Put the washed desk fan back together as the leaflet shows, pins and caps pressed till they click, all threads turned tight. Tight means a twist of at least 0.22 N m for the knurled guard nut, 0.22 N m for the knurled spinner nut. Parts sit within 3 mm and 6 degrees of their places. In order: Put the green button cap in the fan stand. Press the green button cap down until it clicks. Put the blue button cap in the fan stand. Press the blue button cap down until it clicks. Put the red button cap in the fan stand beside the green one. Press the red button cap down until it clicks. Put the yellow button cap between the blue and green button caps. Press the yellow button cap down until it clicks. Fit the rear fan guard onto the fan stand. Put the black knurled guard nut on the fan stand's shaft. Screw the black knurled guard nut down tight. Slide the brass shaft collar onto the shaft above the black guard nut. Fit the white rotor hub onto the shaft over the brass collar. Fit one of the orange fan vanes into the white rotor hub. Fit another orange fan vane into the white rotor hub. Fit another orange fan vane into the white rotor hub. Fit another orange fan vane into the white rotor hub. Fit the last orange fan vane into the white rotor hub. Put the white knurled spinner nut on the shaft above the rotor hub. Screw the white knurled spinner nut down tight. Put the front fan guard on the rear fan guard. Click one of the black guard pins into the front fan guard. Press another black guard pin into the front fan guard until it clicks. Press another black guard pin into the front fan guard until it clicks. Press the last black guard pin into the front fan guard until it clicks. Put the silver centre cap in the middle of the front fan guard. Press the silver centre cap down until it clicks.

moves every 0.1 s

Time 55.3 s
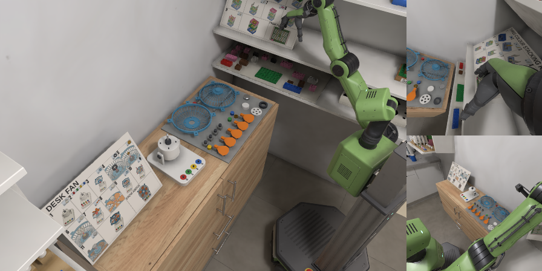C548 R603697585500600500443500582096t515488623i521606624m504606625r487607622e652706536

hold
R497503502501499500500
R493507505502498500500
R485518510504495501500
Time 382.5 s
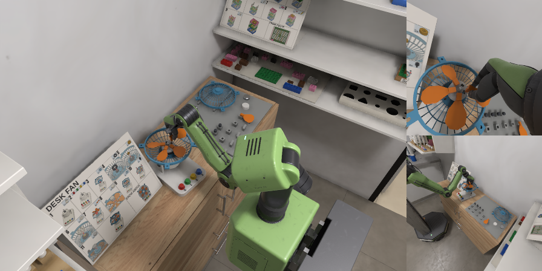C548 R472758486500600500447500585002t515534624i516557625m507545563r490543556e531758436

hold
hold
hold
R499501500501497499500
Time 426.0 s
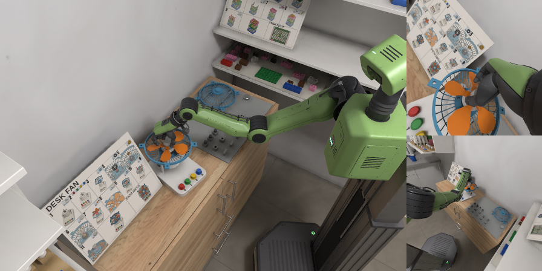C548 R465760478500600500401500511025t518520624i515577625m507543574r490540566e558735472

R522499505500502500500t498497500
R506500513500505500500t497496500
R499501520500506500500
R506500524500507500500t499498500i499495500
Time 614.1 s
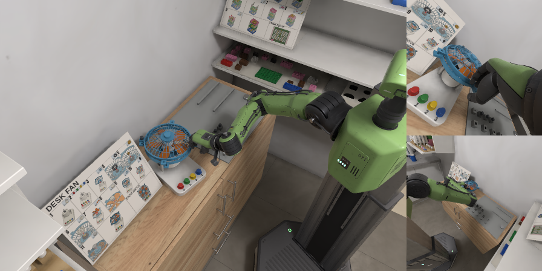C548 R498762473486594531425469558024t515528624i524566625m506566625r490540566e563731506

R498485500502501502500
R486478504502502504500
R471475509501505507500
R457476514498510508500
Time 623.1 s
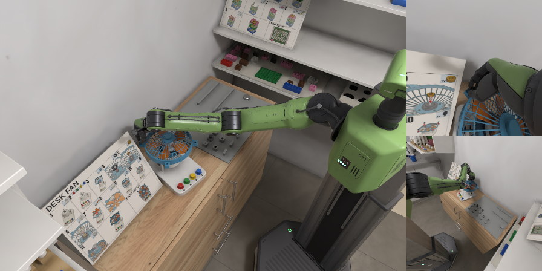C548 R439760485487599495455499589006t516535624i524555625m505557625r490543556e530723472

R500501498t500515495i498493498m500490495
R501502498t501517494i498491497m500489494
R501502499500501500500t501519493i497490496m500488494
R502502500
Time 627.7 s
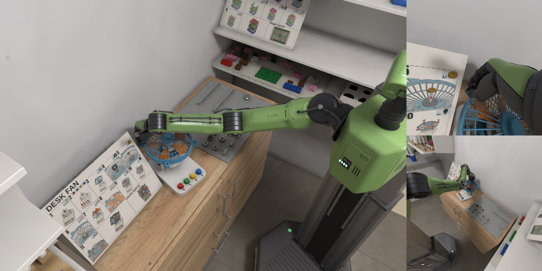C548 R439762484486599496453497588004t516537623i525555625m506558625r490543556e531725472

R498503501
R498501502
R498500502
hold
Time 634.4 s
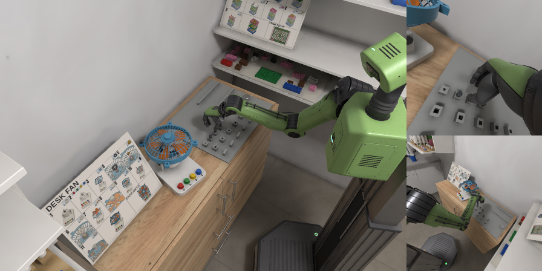C548 R515786527500600500426500568027t515525625i523568625m506567626r490540566e604758500

R499503488
R499501496500499500500
R499500499
hold
R500501499500500500500
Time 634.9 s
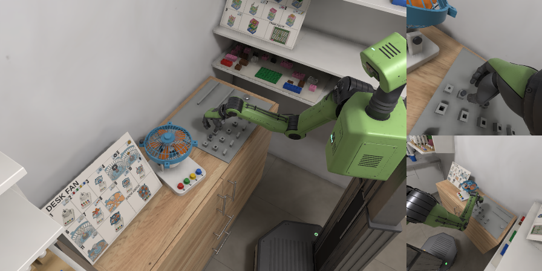C548 R515787524500600500424500565027t515525625i523568625m506567626r490540566e604759498

R499506498500499500500
R497512497500498500500
R497519497500497500500
R498523498500497500500
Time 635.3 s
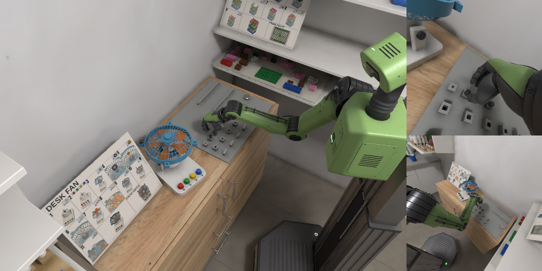C548 R514793523500600500422500562027t515525625i523568625m506567626r490540566e605759497

R499520499500497500500
R500514499
R500507500
R500502500
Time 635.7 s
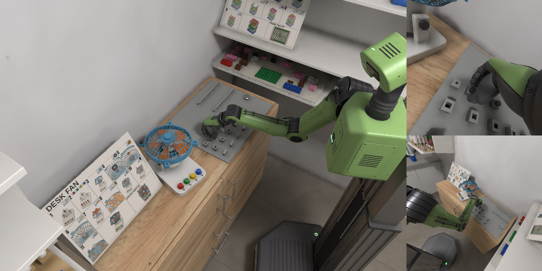C548 R514798523500600500421500561027t515525625i523568625m506567626r490540566e606760495

hold
hold
Rt500506500i500495500m500494500
hold
Rt500506500i500495500m500494500
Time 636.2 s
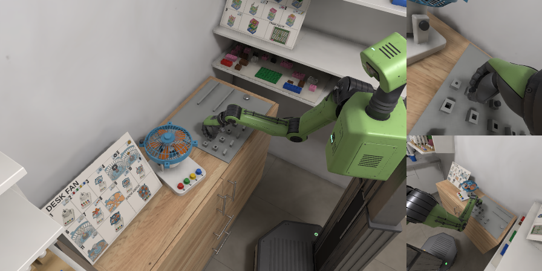C548 R514798523500600500421500561019t515529625i523564626m506563626r490540566e606760495

Rt500506500i500494500m500494500
Rt500505500i500495500m500494500
Rt500505500i500494500m500494500
Rt500500499i500494499m500499499
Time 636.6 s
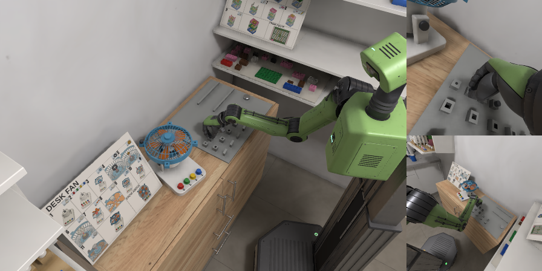C548 R514798523500600500421500561010t515533625i524558626m506558627r490540566e606760495

Ri500494500
Rt500508498i500498499m500496498
Rt501517495i499496498m500492497r500500498
Rt502520494i498495497m500490497r500500497
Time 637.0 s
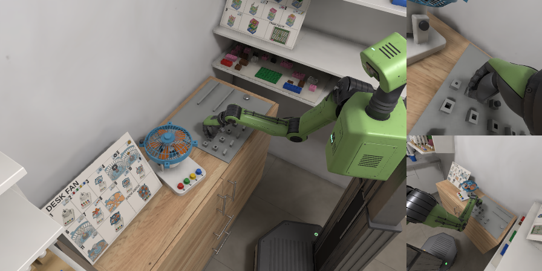C548 R514798523500600500421500561007t515535624i524556625m506558626r490540565e606760495

Ri498493497m499490496
R500497500t502517495r500500497
R500492499500501500500r500500497
R499484500
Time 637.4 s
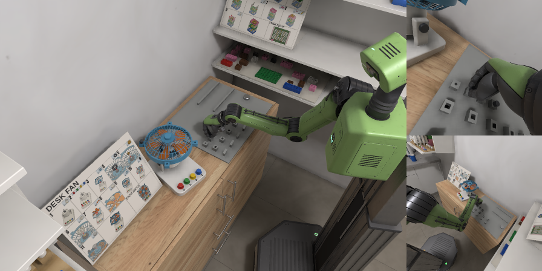C548 R514796523500600500421500561006t515535625i524556625m506557626r490540561e605760496

R498477500500502500500r500500497
R495467500500502500500
R490457500500502500500r500501497
R481451499
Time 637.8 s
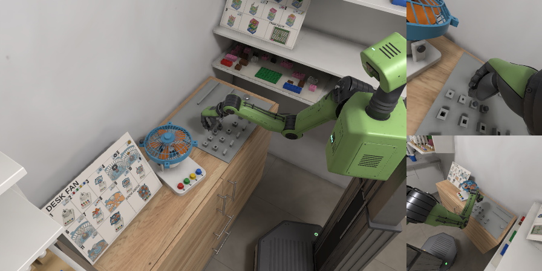C548 R510780523499600500423499563006t515535625i524556625m505557626r490541558e601757497

R471452497499498499500
R461458494499495499500t501516494r500501499
R454464492499492499500
R451468489499490500500
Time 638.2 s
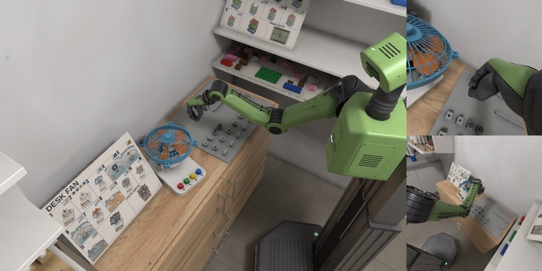C548 R494763521501600498418502557006t515535625i524556625m505557626r490542556e582747496

R451469486500488501500t501517494i498492497m500490495r499501499
R453471483501487501500t501519493i498491496m500489494
R455474482501488501500t501521492i498490496m500488494
R460484485501490501500t501522491i498489496
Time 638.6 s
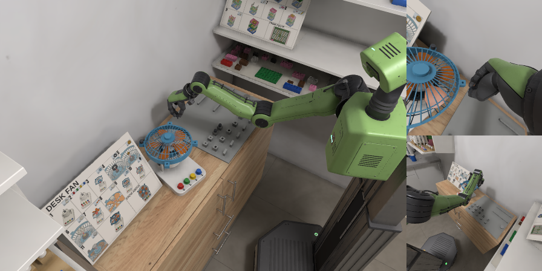C548 R474752514500600499409501541006t515535624i524556625m506557626r489543555e564732491

R469498491501493501500i498490496
R480509496501496501500
R492513499
R498511499t501519494i498492497m499489495
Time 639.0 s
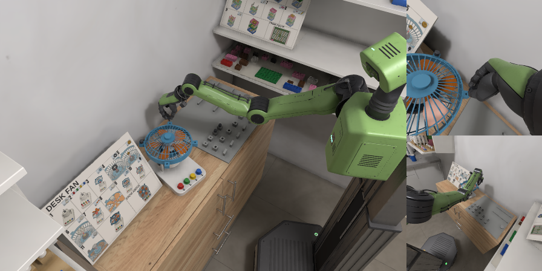C548 R467754513500600500407500536006t515536624i524556625m506557626r489543555e559725489

R501507499500500500500t500516495i498493498m499490496
hold
R500500500
Ri499492497
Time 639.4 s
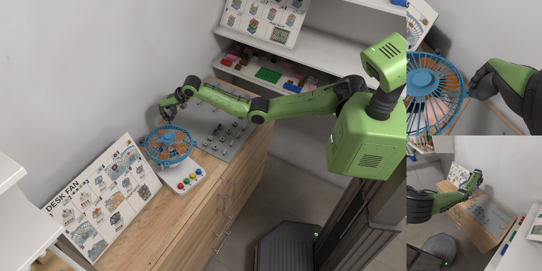C548 R467756512500600500407500536006t515535625i523556626m505557626r489543555e559725489

hold
hold
hold
hold
R501500501
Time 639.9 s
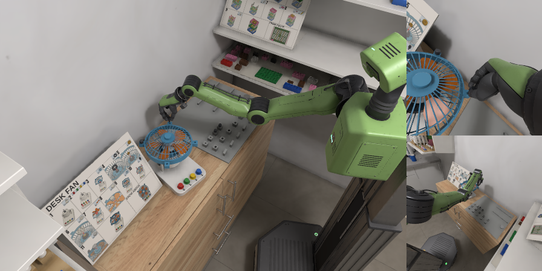C548 R467756512500600500407500536006t515535625i524555625m505557626r489543555e559725489

hold
R500500500
hold
hold
R500502499501499500500
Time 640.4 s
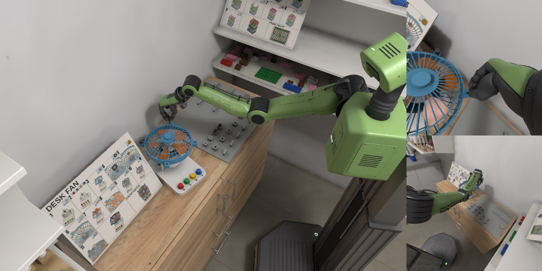C548 R467756513500600500407500536006t515535625i524555625m505557626r489543555e559725489

R499504499502497500500
R499505499
R500505500
R500505500
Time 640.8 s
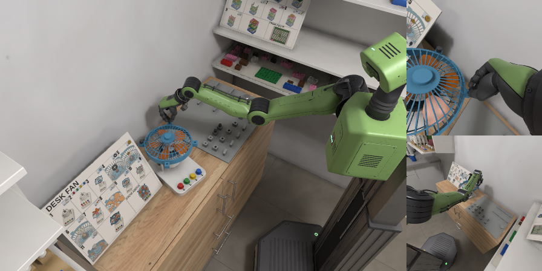C548 R467758513500600502406500534006t515535625i524555625m505557626r489543555e560726489

R500504500
R500504500
R500505500
R500504500
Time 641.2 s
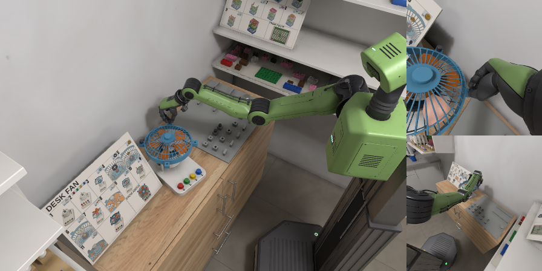C548 R467759512500600502406499534006t515535625i524555625m505557626r489543555e560726489

Rt502518494i498492497m500489495
Rt502520492i497491496m500488493
Rt502522491m500487493
hold
hold
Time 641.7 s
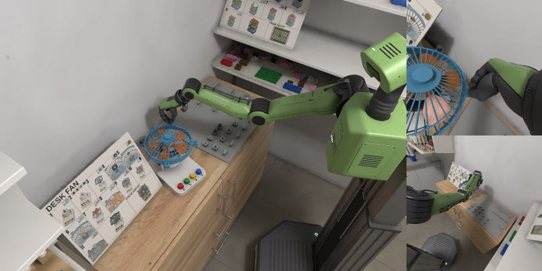C548 R467760512500600502406499534005t515536624i523555625m506557626r489543555e560726489

R499503500i498490496
R499504500
R500504499
R501504500
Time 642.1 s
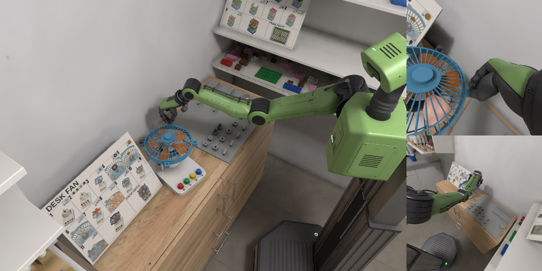C548 R467760512500600502406499534005t515536624i523555625m506557626r489543555e560726489

hold
R501505501
R500504501
hold
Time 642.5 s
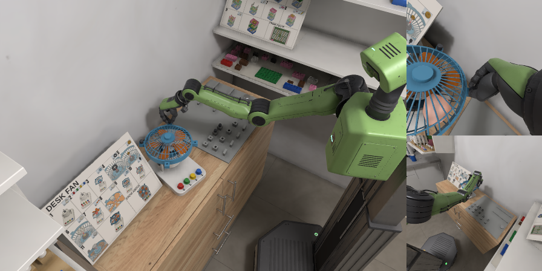C548 R467761512500600502406499534005t515536624i523555625m506557626r489543555e560727489

hold
hold
R500505500t502525490i498489495m500486492
R500507500
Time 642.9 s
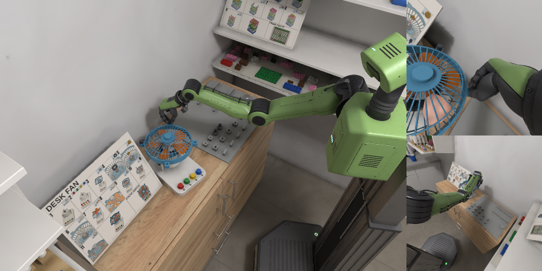C548 R467761512500600502406499534005t515536624i523555625m506557626r489543555e560727489

R500510500i497489495
R500512500t502526490m498485493
R500514500
R500516501
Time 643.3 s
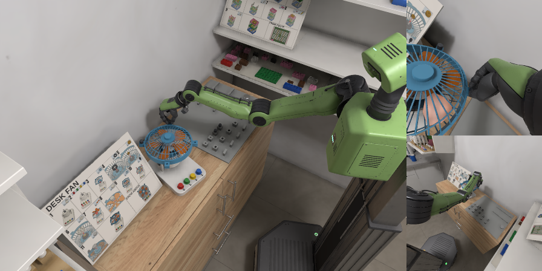C548 R467762512499600502406499534006t514535624i523554625m507558626r489543555e560727489

R500516501t504526489
R500516501
R500517502
hold
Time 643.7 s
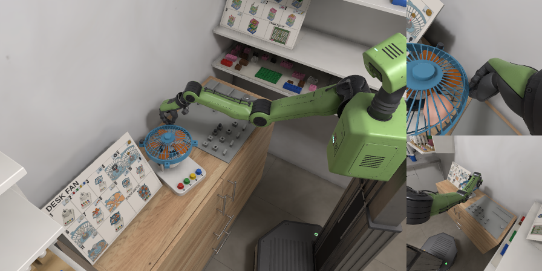C548 R467763512498600502406497533006t514535624i523554624m506557625r489543555e560727489

hold
R500512501t502514495i499495498m500493497
R500508501t500501500i500500501m500499500
R500504501t500498500i500501500m500501500
R500500501t500498500i500503500m500503500
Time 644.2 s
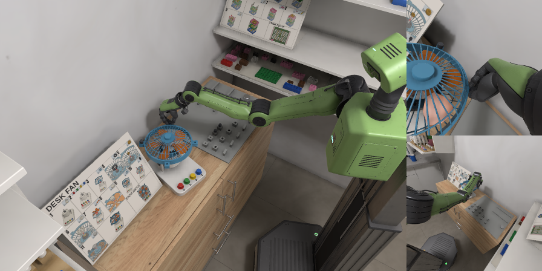C548 R467763512499600502406499534008t514533625i523555625m506557625r489543555e560727489

R500498500t500497499i500504499m500505500
R500496500t500494500i500508500m500509501r500499503
R500490500t501495500i500509500m500507500r501498506
R502485500t501498500i500506501m500504500r501497507
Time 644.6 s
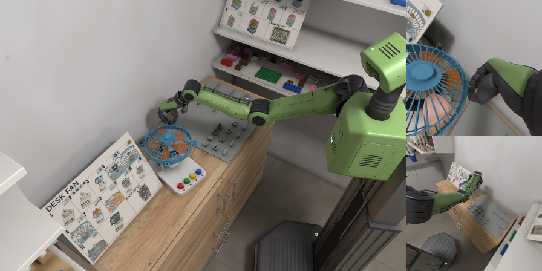C548 R467761513500600501406500534022t514527624i523563625m506565625r489542558e560727489

R511479500500502500500r501499506
R521477501499504499500r500500504
R532488507499507499500r500500503
R538505514498511499500
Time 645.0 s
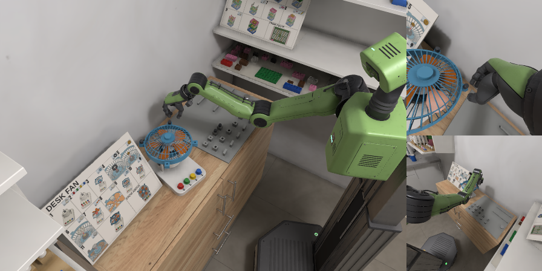C548 R475753514500600501408500539023t515527624i523565625m506566625r490540565e564732490

R541524520498514499500
R540536524498514499500
R541541525499514499500
R543541524500514500500
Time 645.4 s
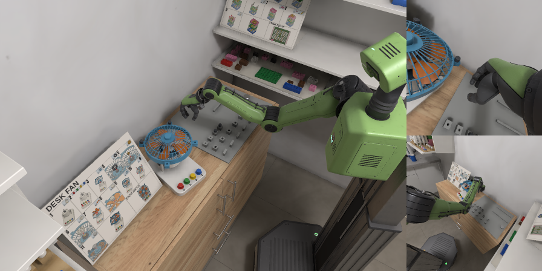C548 R492766523501600498418502557023t515527624i523565625m506566625r490540566e579745496

R546538522500514500500
R548536521501513500500
R546531518501512500500
R542526514501510500500
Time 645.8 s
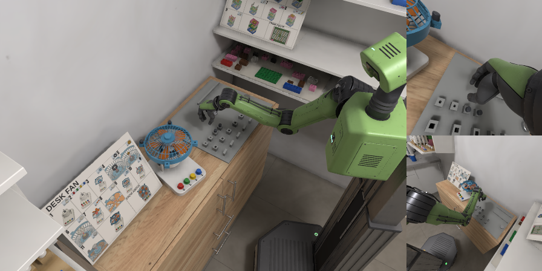C548 R509780530500600499429501570023t515527624i523565625m506566625r490540566e598755502

R531518509501507500500
R520511506501504500500
R509505503
hold
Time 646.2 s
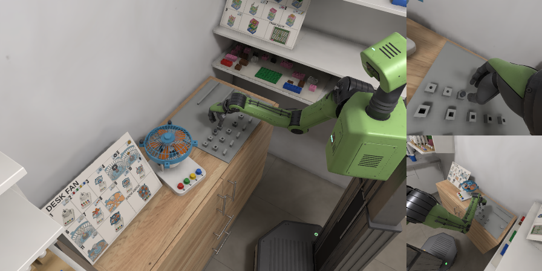C548 R521787534500600500435500576023t515527624i523565625m506566625r490540566e608757504

R500500500500500500500
hold
R500500499t500498500i500502500m500502500
R499505498500499500500
R497510496500497500500
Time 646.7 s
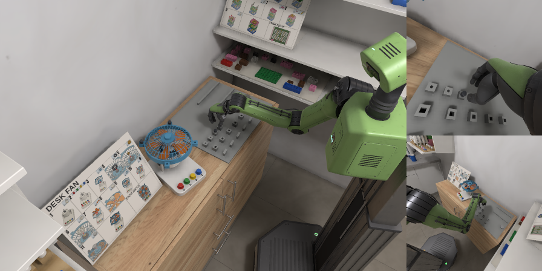C548 R521788534500600500435500576027t515526624i523567625m506568625r490540566e609757504

R497514496500497500500
R498516497500497500500
R500517499500497500500
R500516500
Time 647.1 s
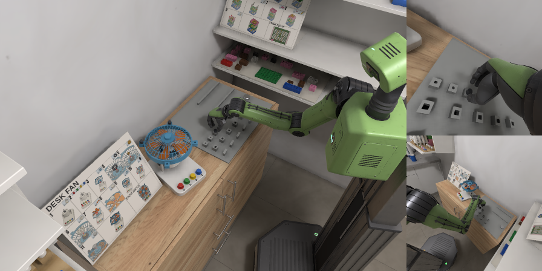C548 R520794533500600500431500573027t515525624i523567625m506568625r490540566e609758502

R500513500500498500500
R500510499
R500506499
hold
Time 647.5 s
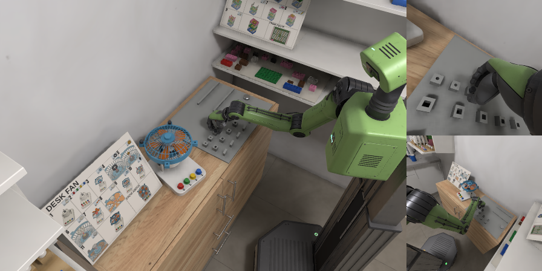C548 R520798533500600500430500572027t515525624i523567625m506568625r490540566e610759501

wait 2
Rt500505500i500495500m500495500
hold
Rt500505500i500495500m500495500
Rt500504500i500495500m500495500
